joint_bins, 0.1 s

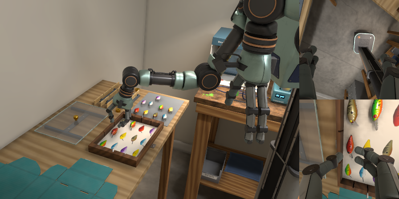R joints 19 2 74 -3 -80 -160, 576 -270 68, 23 -8 -97, -91 34 -24, 23, tips 0 -21 145, 12 19 147, -12 19 147. L joints 12 117 140 -63 78 -46, 314 327 461, 0 0 -100, 0 -100 0, 126, tips 0 75 145, 12 -74 147, -12 -74 147. Torso joints 934. Base. Camera 576 833 763, -11 -88 -46, -99 9 7

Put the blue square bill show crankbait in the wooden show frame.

128 128 128 127 128 130 50 128 128 128 128 130 128 128 130 128 128 127 128 128 129 128 255 128 128 128 128 128 128 128 128 128 128 128 128 128
